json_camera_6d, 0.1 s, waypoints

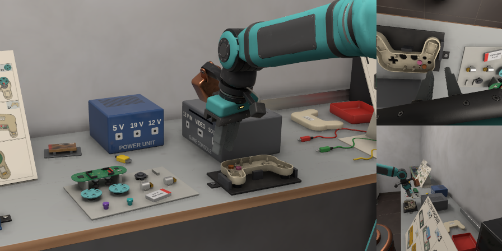R 75 45 1295, -15 87 47, -73 22 -65, 24. Camera 542, 1 -95 -32
{"arm": {"position": [0.075, 0.045, 1.295], "rotation": [0.668, 0.441, -0.600, -0.729, 0.223, -0.647], "gripper": 0.024}}

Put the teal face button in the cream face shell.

{"arm": {"position": [0.042, 0.038, 1.270], "rotation": [0.763, 0.373, -0.528, -0.629, 0.245, -0.738], "gripper": 0.024}}
